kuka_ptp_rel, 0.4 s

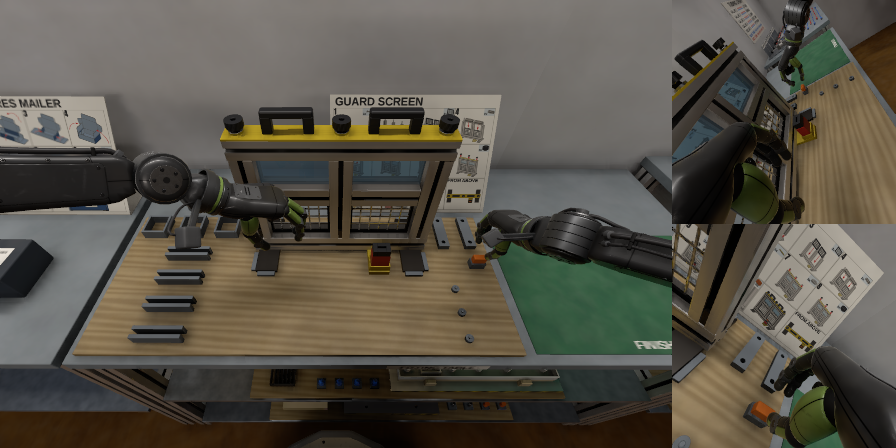R joints 77 69 -103 106 36 -40 65, 510 -331 83, 9 1 -100, 100 2 9, 26, tips 15 26 124, 24 67 125, 6 67 125, -10 40 67, -21 39 60. L joints 106 50 -123 110 119 -23 -34, 455 100 183, 6 -17 -98, -33 93 -18, 45, tips 15 -17 125, 24 -77 125, 6 -77 125, -10 -41 66, -22 -39 60. Torso joints 460. Base. Head 0 49. Camera 102 -1 626, 66 0 -75, 0 -100 0

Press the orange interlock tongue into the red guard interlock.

R: PTP_REL {A1 -0.09, A2 -0.15, A3 0.07, A4 0.08, A5 -0.17, A6 -0.18, A7 0.23}
R: GRIP(26.0)
L: PTP_REL {A1 -0.04, A2 0.09, A3 0.08, A4 -0.03, A5 0.06, A6 -0.10, A7 -0.11}
L: GRIP(45.2)
